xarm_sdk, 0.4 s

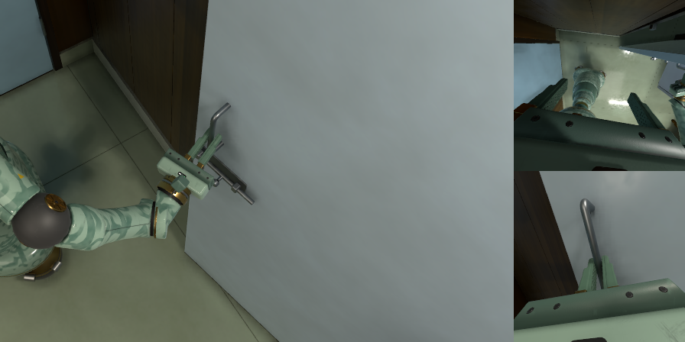R 539 -430 1076, 86 47 18, 48 -88 0, 12. L 472 -59 1294, 0 0 -100, 0 -100 0, 110. Camera 177 -962 2345, 29 30 -91, 87 -47 12
right.set_servo_cartesian([539.0, -430.4, 1076.0, -1.5, -79.8, -149.8])
right.set_gripper_position(89)
left.set_servo_cartesian([472.0, -58.9, 1294.2, -180.0, 0.1, 0.0])
left.set_gripper_position(850)

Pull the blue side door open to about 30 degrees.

right.set_servo_cartesian([455.1, -470.6, 1076.3, -4.3, -79.6, -142.0])
right.set_gripper_position(0)
left.set_servo_cartesian([471.9, -58.1, 1294.3, -180.0, 0.0, 0.0])
